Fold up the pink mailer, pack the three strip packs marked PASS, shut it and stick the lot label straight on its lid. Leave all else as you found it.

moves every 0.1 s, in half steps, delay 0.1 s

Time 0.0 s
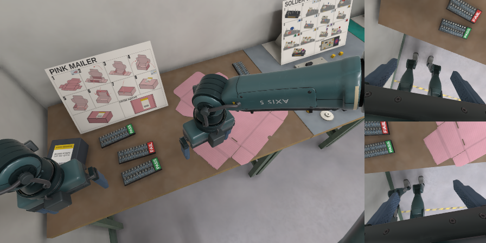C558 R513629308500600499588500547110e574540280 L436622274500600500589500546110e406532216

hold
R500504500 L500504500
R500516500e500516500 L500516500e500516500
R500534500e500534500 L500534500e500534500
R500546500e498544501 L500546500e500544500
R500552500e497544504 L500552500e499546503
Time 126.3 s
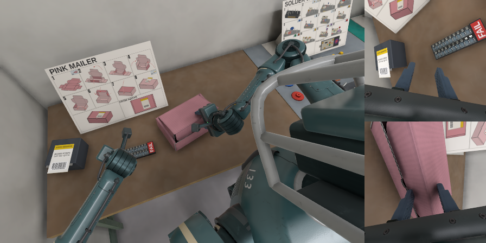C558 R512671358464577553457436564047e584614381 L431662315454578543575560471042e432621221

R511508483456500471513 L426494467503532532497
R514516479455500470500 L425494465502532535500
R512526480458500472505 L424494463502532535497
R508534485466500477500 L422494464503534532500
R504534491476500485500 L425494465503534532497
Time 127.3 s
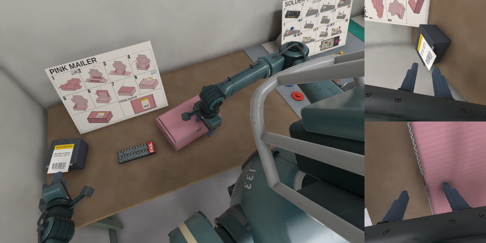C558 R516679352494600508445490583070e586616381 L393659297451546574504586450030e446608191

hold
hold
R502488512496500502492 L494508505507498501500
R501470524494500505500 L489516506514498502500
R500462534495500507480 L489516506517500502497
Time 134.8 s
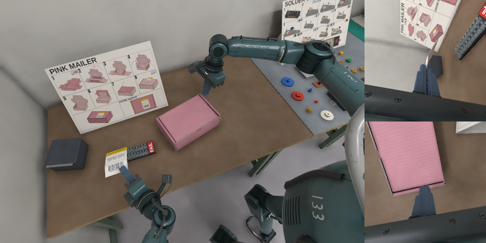C558 R518664384485598491444500583000e601612376 L446657306432513572506599488000e466617199

L562498580501494497500e484516612
L564500579501496497500e493514612
L565500577500494500500e503518614
L568500573500492500500e515524614
L572500568501492502500e525524611
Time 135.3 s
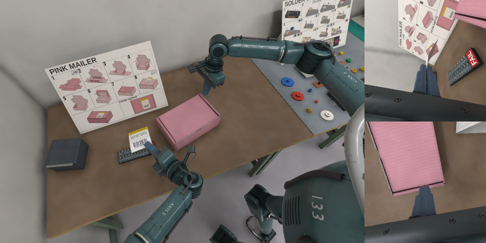C558 R518665384485598491444500583000e601612376 L464657328428514568508599488000e464622230

L577500566499492503500
L578502563498490501500
L579502560500490500500
L581502559499488503500e563524598
L581502559499488503500e573518595
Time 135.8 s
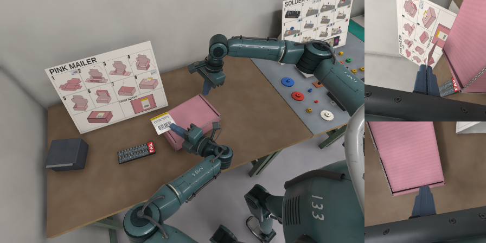C558 R518664384485598491444500583000e601612376 L486658345422513561508599489000e475631259

L581500559500490500500e578518583
L580500557500490500500e586518577
L580502557499490503500e592516572
L574502556499490503500e593510562
L547500534500494500500
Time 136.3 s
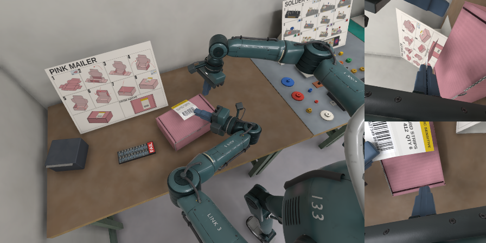C558 R518665384485598491444500583000e601612376 L508658362416512552508599489000e498635283

hold
hold
hold
hold
hold
L498500501
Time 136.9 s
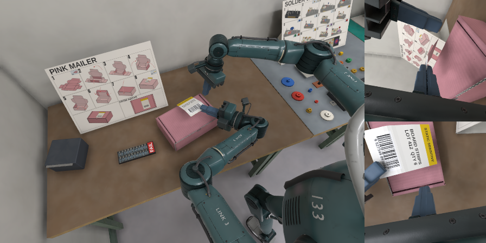C558 R518664384485598491444500583000e601612376 L512658364415513551508599489000e505636287

L496500502
hold
hold
hold
L503524496500502500500
R494502497 L507548492
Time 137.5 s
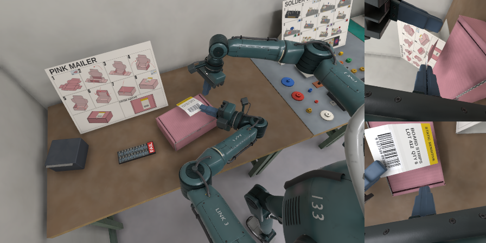C558 R518664384485598491444500583000e601612376 L511658365415513551508599489000e505636287

R468512483 L507552492494502497500
R441524465 L507542492488502490500
R434530460 L503534492489500492500
R439532466500500500500 L503526494494500497500
R452534473 L504514498
